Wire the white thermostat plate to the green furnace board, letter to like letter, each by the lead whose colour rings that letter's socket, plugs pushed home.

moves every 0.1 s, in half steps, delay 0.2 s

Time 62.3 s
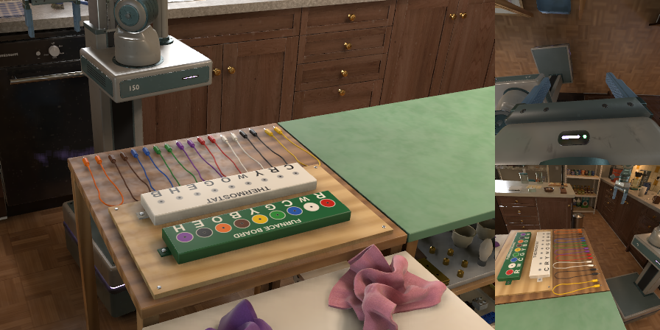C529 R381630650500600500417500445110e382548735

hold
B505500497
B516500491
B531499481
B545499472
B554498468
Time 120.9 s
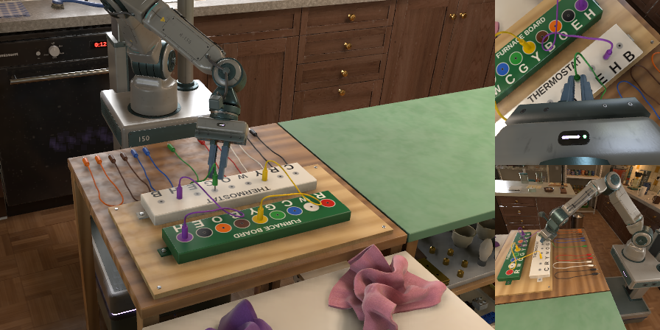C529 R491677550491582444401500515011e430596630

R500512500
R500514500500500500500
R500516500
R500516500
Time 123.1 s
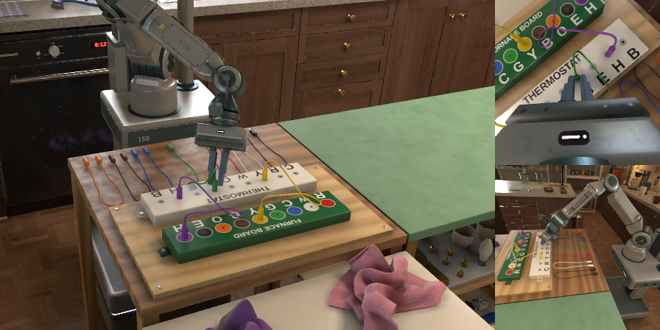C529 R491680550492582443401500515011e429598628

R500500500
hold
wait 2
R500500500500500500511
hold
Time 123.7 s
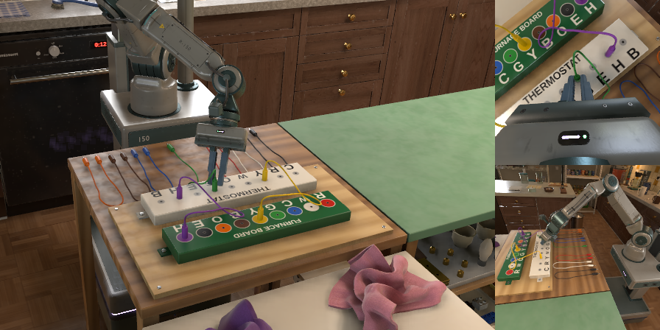C529 R491680550492582444401500515011e429599628

hold
hold
R501494504
R501476515
R504456528502500501500
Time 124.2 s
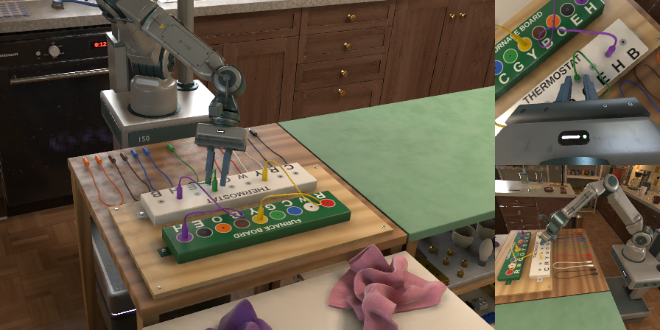C529 R491680550492582444401500515022e429599628

R503444543510496501500
R500446552520490502500
R489458560532484504500
R482474563540480506500
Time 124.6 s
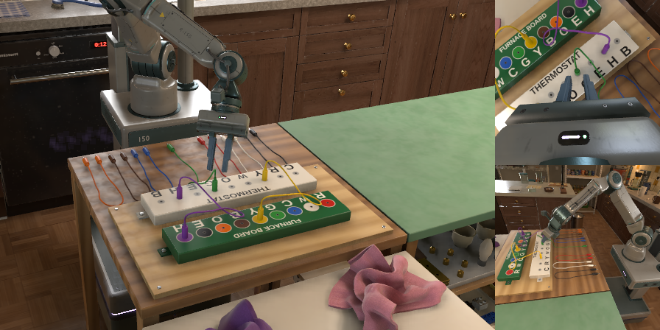C529 R492670557492585447401498513022e426592634

R475494565544478506500
R468510567546478506500
R464520566546478506500
R465522564546478508500
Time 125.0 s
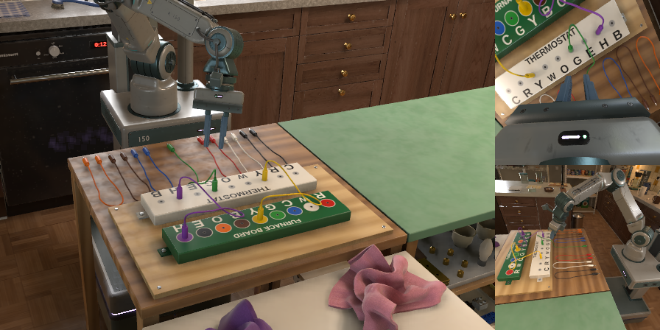C529 R487666571494596472400493497022e419594635

R465522562546480508500
R463522564546480506500
R463522564546478506500
R463522564544478508500
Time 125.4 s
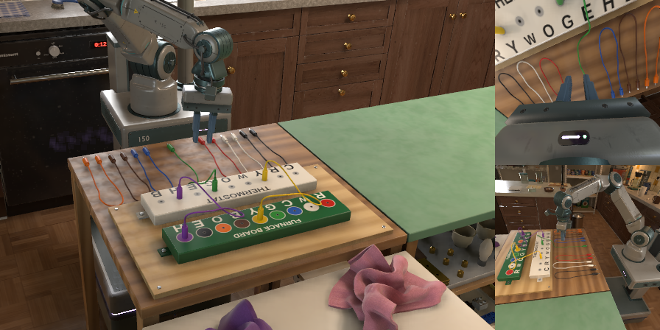C529 R481670583491600500402491481022e415598632

R465524562544480508500
R465522562542480507500
R468518553534484507500
R474514542522490503500
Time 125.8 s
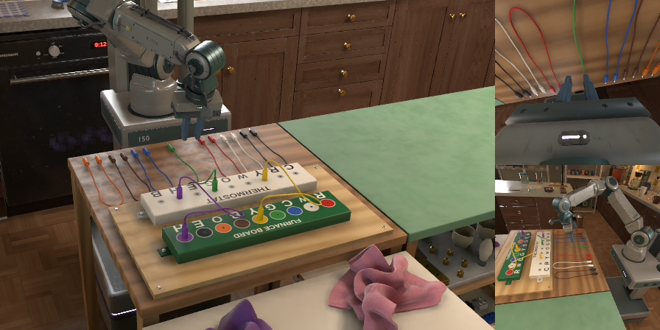C529 R472675598482593533408496461022e411606627

R486508523512496502500
R496502507
hold
hold
